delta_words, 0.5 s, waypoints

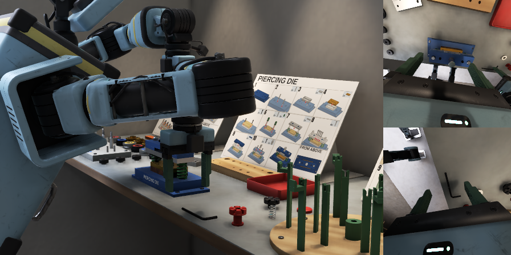R -9 318 1249, 0 100 0, 87 0 49, 80. L -36 168 1545, 0 100 0, 44 0 -90, 110. Base. Camera 384, 0 15 99, 100 0 0

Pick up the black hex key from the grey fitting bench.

R down 55 tipaway 0 close 54 L right 0 B500500500
